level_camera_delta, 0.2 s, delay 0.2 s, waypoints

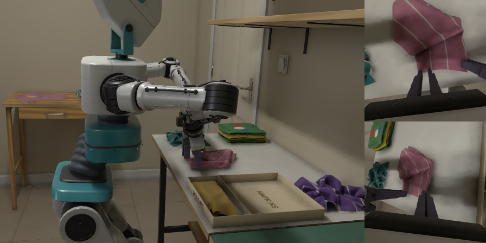R 82 472 1342, 14 84 53, 19 50 -84, 2. L 38 488 1459, 0 100 -1, 22 -1 -98, 19. Base. Camera 513, 1 23 97, 100 -5 0

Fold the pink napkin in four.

R500500500500500500498 L496492506501501499510 B500500500
